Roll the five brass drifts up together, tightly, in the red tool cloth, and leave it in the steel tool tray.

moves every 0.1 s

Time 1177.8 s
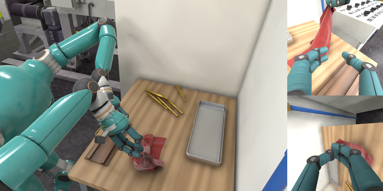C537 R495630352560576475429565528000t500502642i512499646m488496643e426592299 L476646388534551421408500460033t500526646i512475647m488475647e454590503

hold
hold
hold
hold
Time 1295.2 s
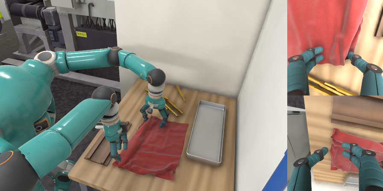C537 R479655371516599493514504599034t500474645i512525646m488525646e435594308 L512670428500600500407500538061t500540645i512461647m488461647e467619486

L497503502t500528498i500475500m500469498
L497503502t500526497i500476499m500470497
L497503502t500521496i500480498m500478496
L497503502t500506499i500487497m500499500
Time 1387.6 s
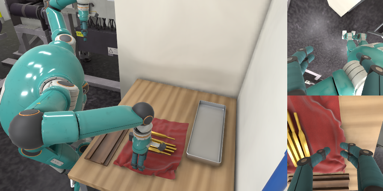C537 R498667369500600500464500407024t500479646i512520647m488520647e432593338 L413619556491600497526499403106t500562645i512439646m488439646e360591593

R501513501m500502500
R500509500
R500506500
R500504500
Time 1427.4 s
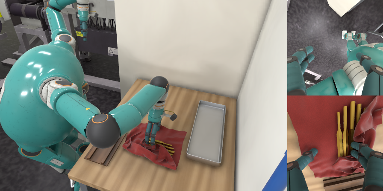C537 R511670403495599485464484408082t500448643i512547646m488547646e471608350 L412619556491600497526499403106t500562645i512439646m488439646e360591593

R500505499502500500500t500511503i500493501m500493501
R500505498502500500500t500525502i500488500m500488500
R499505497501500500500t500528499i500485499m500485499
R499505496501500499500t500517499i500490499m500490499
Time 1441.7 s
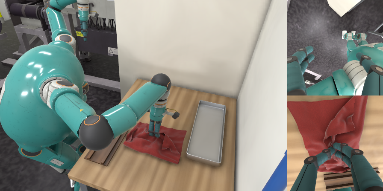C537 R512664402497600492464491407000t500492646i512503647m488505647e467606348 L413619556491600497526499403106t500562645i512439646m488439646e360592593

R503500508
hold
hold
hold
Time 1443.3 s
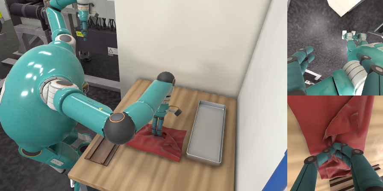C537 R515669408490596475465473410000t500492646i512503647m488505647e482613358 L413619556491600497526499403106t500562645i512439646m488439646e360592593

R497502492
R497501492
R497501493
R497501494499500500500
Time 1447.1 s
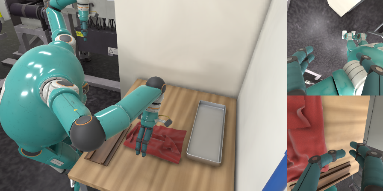C537 R501660381486591462467459415016t500514629i512548649m488547649e463604345 L413619556491600497526499403106t500562645i512439646m488439646e360592593

Rt500501497i500516498m500515498
Rt500500498i500512499m500512499
Ri500509499m500508499
Rt500500498i500507499m500507499
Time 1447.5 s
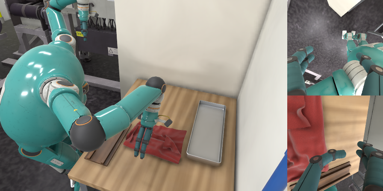C537 R501660381486591462467459415032t500515627i512564648m488563647e463604345 L413619556491600497526499403106t500562645i512439646m488439646e360592593

R500501500t500501497i500507499m500507499
R500508500t500500501i500507499
R500515500i500506499m500505500
R500516499t500499503i500506498m500505499
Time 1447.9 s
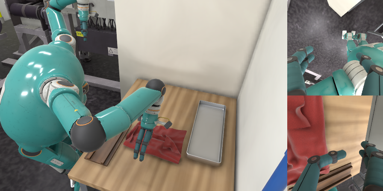C537 R501664382486591462467459415040t500515627i512572646m488570646e463605345 L413619556491600497526499403106t500562645i512439646m488439646e360592593

R500515500i500506498m500505499
R500514501i500506498m500506498
R500514501i500504499m500506498
R501512500
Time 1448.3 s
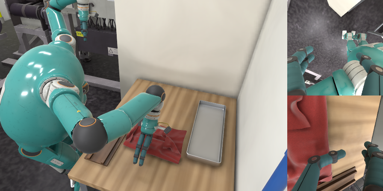C537 R501670382486591462467459415047t500514629i512579644m488577645e464607345 L413619556491600497526499403106t500562645i512439646m488439646e360592593

R501511500
Rm500501500
R500502500
hold
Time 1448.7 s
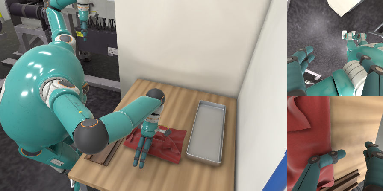C537 R501673382486591462467459415048t500514628i512580644m488580644e464607345 L413619556491600497526499403106t500562645i512439646m488439646e360592593

hold
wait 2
R500501501
R502501506
R505501512
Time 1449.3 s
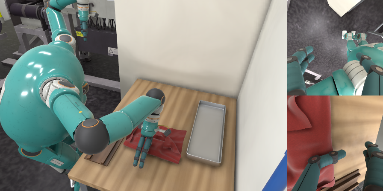C537 R502673383486591462467460415047t500515628i512580644m488579644e465608346 L413619556491600497526499403106t500562645i512439646m488439646e360592593

R507501516
R507501517
R507501517
R507501517
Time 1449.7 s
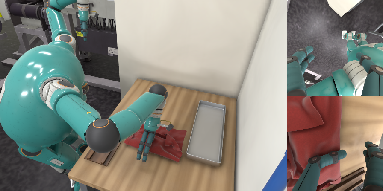C537 R505674390486591462467460415047t500516627i512580644m488579644e472611350 L413619556491600497526499403106t500562645i512439646m488439646e360592593

R507501517
R507501518
R507501518
R507501517
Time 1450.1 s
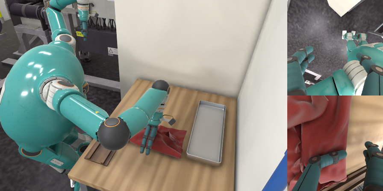C537 R508674398486591462467460415046t500516627i512580644m488579644e479615355 L413619556491600497526499403106t500562645i512439646m488439646e360592593

R507501517
R508501517
R507501516
R506502514
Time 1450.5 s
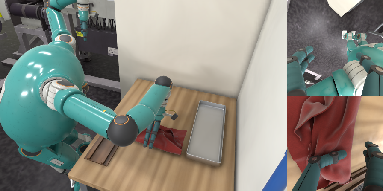C537 R511674405486591462467460415046t500516627i512580644m488579644e484618361 L413619556491600497526499403106t500562645i512439646m488439646e360592593

R504501509
R501501503
hold
hold
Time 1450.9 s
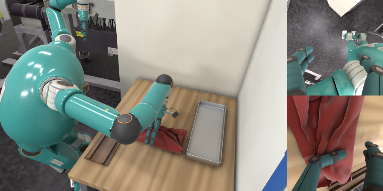C537 R512674407486591462467460415046t500516627i512580644m488579644e486618363 L413619556491600497526499403106t500562645i512439646m488439646e360592593

hold
R500491500e500492501
R499480499e498483500
R497475493e493478495
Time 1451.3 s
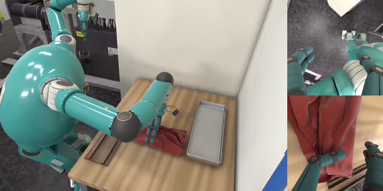C537 R512671407486591462467460415048t500515628i512580644m488579644e486615363 L413619556491600497526499403106t500562645i512439646m488439646e360592593

R494478485e487475489 Le498496498
R490488475e479480481
R487496468e474488476
R488499472
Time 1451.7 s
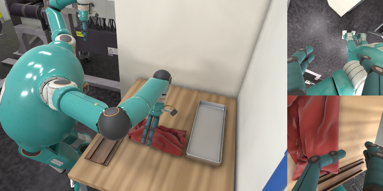C537 R508664399486591462467459415048t500515628i512580644m488579644e477606355 L413619556491600497526499403106t500562645i512439646m488439646e360591593

R492500480
R496500490
hold
R500500500
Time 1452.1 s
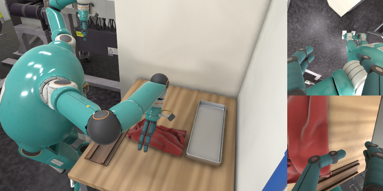C537 R505663392486591462467459415048t500515628i512580644m488579644e472605351 L413619556491600497526499403106t500562645i512439646m488439646e360591593

hold
R500501499
R499506497
R498512494
R498515496
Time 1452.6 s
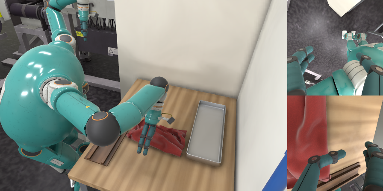C537 R505667390486591462467459415048t500515628i512580644m488579644e471606351 L413619556491600497526499403106t500562645i512439646m488439646e360591593

R499516499
R501515501
R501513501
R500508500
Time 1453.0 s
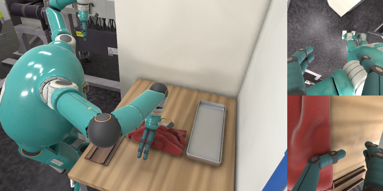C537 R505673390486591462467459415048t500515628i512580644m488579644e472608351 L413619556491600497526499403106t500562645i512439646m488439646e360591593

hold
hold
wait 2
R500501500
R501501503
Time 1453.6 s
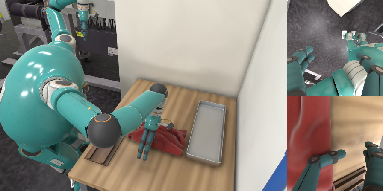C537 R505674391486591462467459415048t500515628i512580644m488579644e472608351 L413619556491600497526499403106t500562645i512439646m488439646e360591593

R503501509
R506502514
R507502516
R507501517
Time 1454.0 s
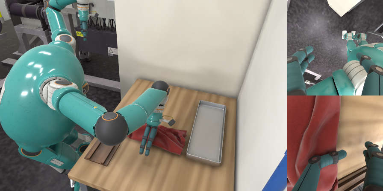C537 R507674396486591462467459415046t500516627i512580644m488579644e477610354 L413619556491600497526499403106t500562645i512439646m488439646e360591593

R507501517
R507501517
R508501518
R508501518
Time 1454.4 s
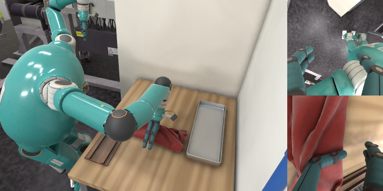C537 R510674403485591462467459415046t500517626i512580644m488579644e482612360 L413619556491600497526499403106t500562645i512439646m488439646e360591593

R507501518
R507502517
R507501516
R505501512t500497503
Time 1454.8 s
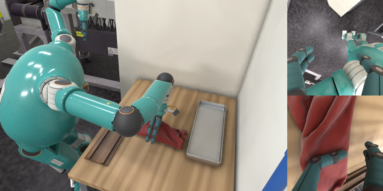C537 R513673411486592462467460415046t500517627i512580644m488579644e487613366 L413619556491600497526499403106t500562645i512439646m488439646e360591593

hold
R501502501t500494506
Rt500492508
Rt500491508
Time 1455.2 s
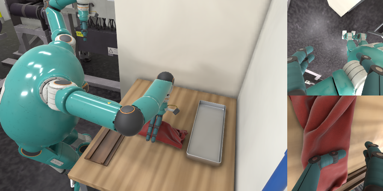C537 R513673412486592463467460415047t500515629i512580644m488579644e488613367 L413619556491600497526499403106t500562645i512439646m488439646e360591593

Rt500490508
R501502500t500496502
R501494501t500499500e500493501
R500485500t500500499e499485501
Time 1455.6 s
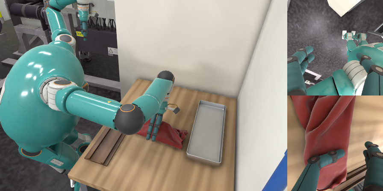C537 R513671412486592462467460415050t500513630i512580644m488579644e488612367 L413619556491600497526499403106t500562645i512439646m488439646e360591593

R498477496e494481498
R496478490e491481494
R492487480t500501499
R490495474
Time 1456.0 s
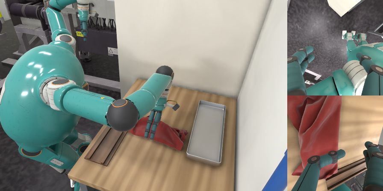C537 R511664406486591462467460415049t500514629i512580644m488579644e484605363 L413619556491600497526499403106t500562645i512439646m488439646e360591593

R491499476
R493500484
R497500493
hold
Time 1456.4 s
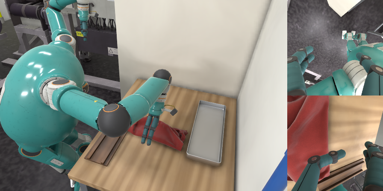C537 R508663400486591462467459415048t500514629i512580644m488579644e478604357 L413619556491600497526499403106t500562645i512439646m488439646e360591593

R500500500
hold
hold
hold
hold
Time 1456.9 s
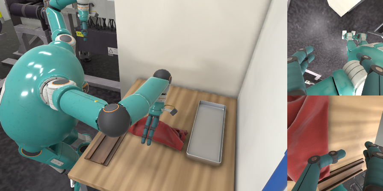C537 R508663400486591462467459415048t500514629i512580644m488579644e478604357 L413619556491600497526499403106t500562645i512439646m488439646e360591593

hold
hold
R505500510
R510500522
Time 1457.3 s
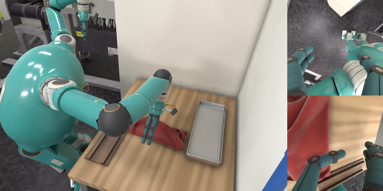C537 R509663401486591462467459415048t500514629i512580644m488579644e480605359 L413619556491600497526499403106t500562645i512439646m488439646e360591593

R514500531e521498526
R515501534e522496531
R512507528e517499525
R507514517e511503516
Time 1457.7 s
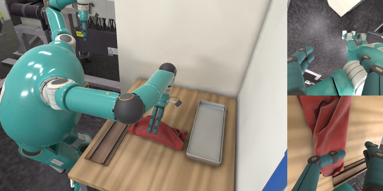C537 R515664414485591462467459415048t500514629i512580644m488579644e489604371 L413619556491600497526499403106t500562645i512439646m488439646e360591593

R504516507
R501516502
R500515500
R500512500
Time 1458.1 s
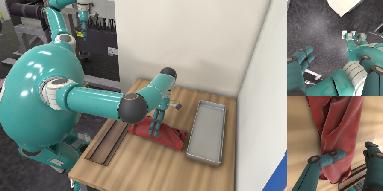C537 R516672417485591462467459415048t500514629i512580644m488579644e491607373 L413619556491600497526499403106t500562645i512439646m488439646e360591593

R500507500
hold
hold
hold
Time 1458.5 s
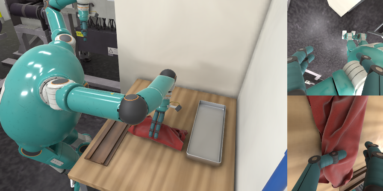C537 R516673417486591462467460415047t500516627i512580644m488579644e491607373 L413619556491600497526499403106t500562645i512439646m488439646e360591593

hold
hold
hold
R497501494
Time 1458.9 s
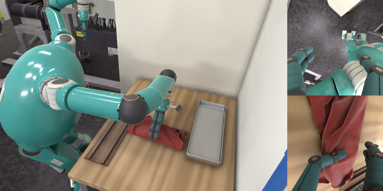C537 R516673417486591462467460415046t500516627i512580644m488579644e491607373 L413619556491600497526499403106t500562645i512439646m488439646e360591593

R495501487
R493501483
R492501481
R492501480
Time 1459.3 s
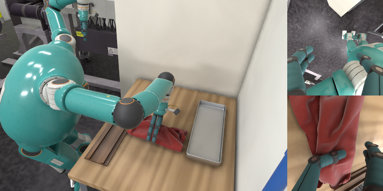C537 R513673410486591462467460415047t500515628i512580644m488579644e487607367 L413619556491600497526499403106t500562645i512439646m488439646e360591593

R493501481
R493501481
R492501481
R492501481
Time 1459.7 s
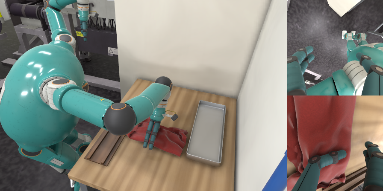C537 R510673402486591462467460415047t500516627i512580644m488579644e481606360 L413619556491600497526499403106t500562645i512439646m488439646e360591593

R492501481
R493501481
R493501482
R493501482
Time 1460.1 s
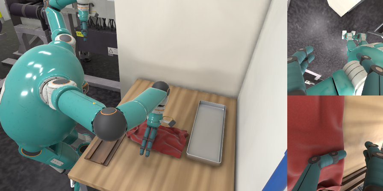C537 R507674394486591462467460415047t500516627i512580644m488579644e475605354 L413619556491600497526499403106t500562645i512439646m488439646e360591593

R492501481
R492501481
R493501483
R496501489
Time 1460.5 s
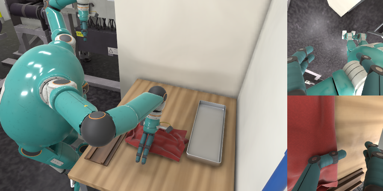C537 R503674386486592462467460415047t500515628i512580644m488579644e468604348 L413619556491600497526499403106t500562645i512439646m488439646e360591593

hold
hold
hold
hold
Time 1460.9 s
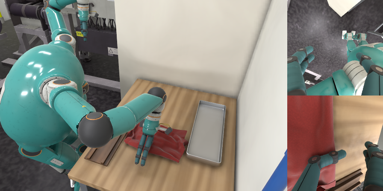C537 R503674385486591462467460415047t500515628i512580644m488579644e467604348 L413619556491600497526499403106t500562645i512439646m488439646e360591593

R500489500
R501477501
R503472508
R507475518
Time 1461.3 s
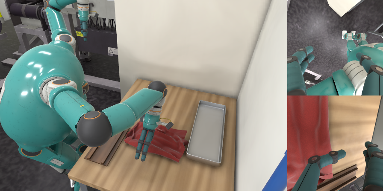C537 R503666386486591462467460415048t500515628i512580644m488579644e467603348 L413619556491600497526499403106t500562645i512439646m488439646e360591593

R513485530
R516495539
R518499543
R517499542e530501533
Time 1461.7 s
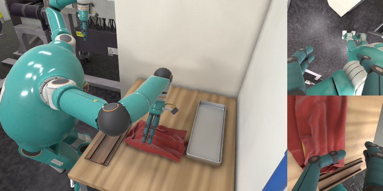C537 R510662402486591462467459415048t500515628i512580644m488579644e480604359 L413619556491600497526500403106t500562645i512439646m488439646e360591593

R513499534e522496529
R509499524e514492523
R505500512
hold
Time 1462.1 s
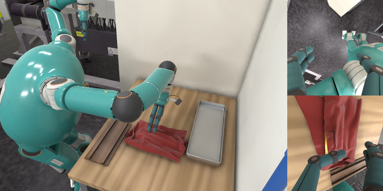C537 R514661413485591462467459415048t500515628i512580644m488579644e487602369 L413619556491600497526500403106t500562645i512439646m488439646e360591593

R500500500
hold
R500502500
R500509499
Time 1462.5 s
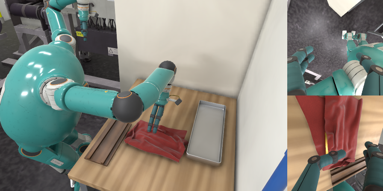C537 R514662413486591462467459415048t500515628i512580644m488579644e487602369 L413619556491600497526499403106t500562645i512439646m488439646e360591593

R500517498
R500519498
R500518499
R500517500
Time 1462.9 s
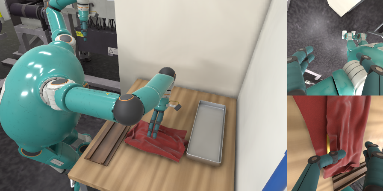C537 R514669412486591462467459415048t500515628i512580644m488579644e488605369 L413619556491600497526499403106t500562645i512439646m488439646e360591593

R500515500
R500509500
hold
hold
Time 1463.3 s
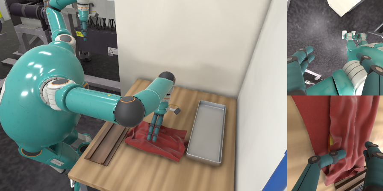C537 R514673412486591462467459415047t500515628i512580644m488579644e488606369 L413619556491600497526499403106t500562645i512439646m488439646e360591593

hold
hold
R499501499
R497501494
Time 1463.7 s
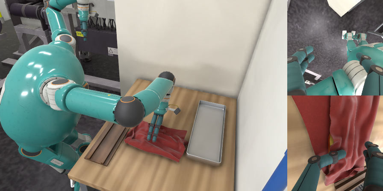C537 R514673412486591462467459415047t500515628i512580644m488579644e488606369 L413619556491600497526499403106t500562645i512439646m488439646e360591593

R495501488
R494501484
R493501482
R493501482
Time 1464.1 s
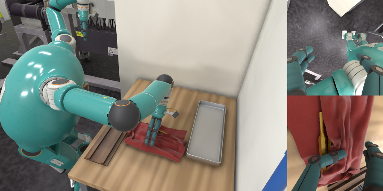C537 R512673407486591462467459415047t500516627i512580644m488579644e484606363 L413619556491600497526499403106t500562645i512439646m488439646e360591593

R493501482
R493501482
R493501482
R493501482
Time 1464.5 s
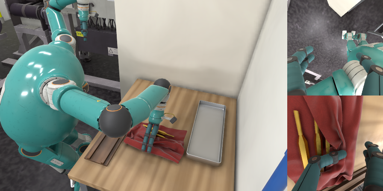C537 R508674398486591462467460415047t500516627i512580644m488579644e478605357 L413619556491600497526499403106t500562645i512439646m488439646e360591593

R493501482
R493501482
R493502482
R493502482t500498502
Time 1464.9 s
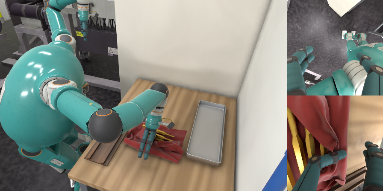C537 R505674390486591462467459415046t500516627i512580644m488579644e472605352 L413619556491600497526499403106t500562645i512439646m488439646e360591593

R493501482
R493501482t500498502
R493501482
R493502483
